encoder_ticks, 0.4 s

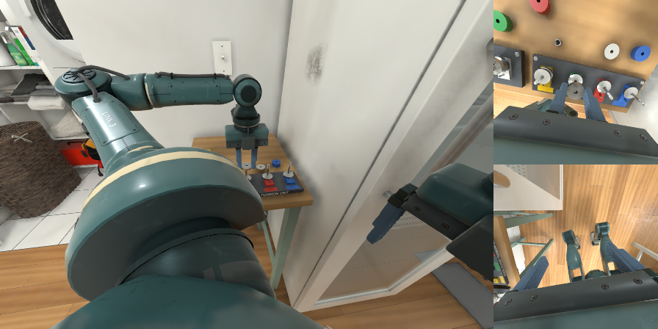R joints 111 5 -77 105 -66 98 -76, 283 56 167, 0 0 -100, 0 -100 0, 110. L joints 57 119 -49 130 108 -88 89, 237 443 85, 0 0 -100, 95 -30 0, 31. Torso joints 254. Base. Head 65 36. Camera 67 79 378, 34 73 -59, 90 -43 0
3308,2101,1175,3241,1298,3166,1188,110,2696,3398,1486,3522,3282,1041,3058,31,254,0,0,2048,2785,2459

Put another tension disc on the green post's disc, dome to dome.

3309,2102,1176,3242,1299,3166,1189,110,2681,3399,1426,3540,3239,1105,3062,23,254,0,0,2048,2784,2459
